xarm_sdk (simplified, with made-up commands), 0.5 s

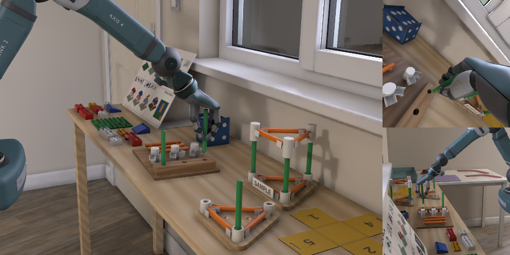R 625 100 857, 0 0 -100, 99 15 0, 2, tips 15 38 124, 25 57 125, 6 54 125. Base. Camera 285 -1147 1248, 23 93 -28, 97 -24 0
arm.set_servo_cartesian([624.8, 100.0, 857.0, 180.0, 0.2, 98.7])
arm.set_gripper_position(19)
arm.move_thumb(15.3, 38.2, 123.9)
arm.move_index(24.5, 57.1, 125.5)
arm.move_middle(6.3, 53.7, 125.0)
base.move(0.0, 0.0, 0.0)

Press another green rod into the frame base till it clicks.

arm.set_servo_cartesian([624.5, -9.8, 882.6, 179.8, -0.1, 87.7])
arm.set_gripper_position(0)
arm.move_thumb(16.4, 47.0, 121.3)
arm.move_index(23.1, 51.2, 123.5)
arm.move_middle(6.0, 49.3, 123.1)
base.move(-0.1, 0.0, 0.0)
